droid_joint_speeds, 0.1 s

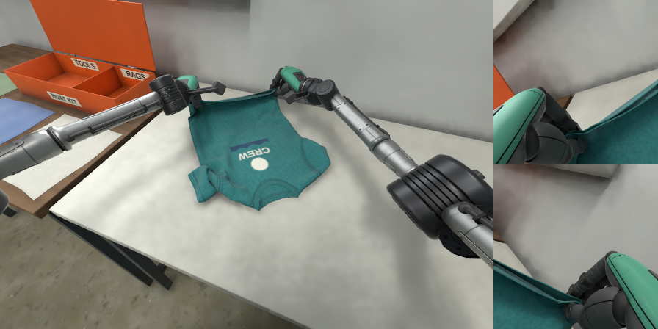R joints 72 19 -44 41 95 -18 -44, 829 -149 69, 56 34 -76, 73 23 64, 0, tips 16 39 125, 22 53 126, 4 48 126, -13 47 121, -27 49 110. L joints 85 29 -80 76 21 -49 75, 752 96 71, 42 -10 -90, -90 -8 -42, 0, tips 14 -41 125, 17 -53 126, 3 -49 126, -13 -47 122, -28 -49 109. Torso joints 182. Base. Head -4 36. Camera 174 -7 424, 67 -5 -74, -7 -100 1

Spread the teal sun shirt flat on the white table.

[-0.02, 0.05, -0.03, 0.08, -0.03, 0.01, 0.08, 1.00, 0.000, 0.000, 0.000, 0.000, 0.000, 0.000, 0.000, 0.000, 0.000, 0.000, 0.000, 0.000, 0.000, 0.000, 0.000, 0.00, 0.01, 0.00, 0.04, -0.01, -0.03, 0.01, 1.00, 0.000, 0.000, 0.000, 0.000, 0.000, 0.000, 0.000, 0.000, 0.000, 0.000, 0.000, 0.000, 0.000, 0.000, 0.000, 0.000, 0.000, 0.000, 0.00, 0.00, 0.00]
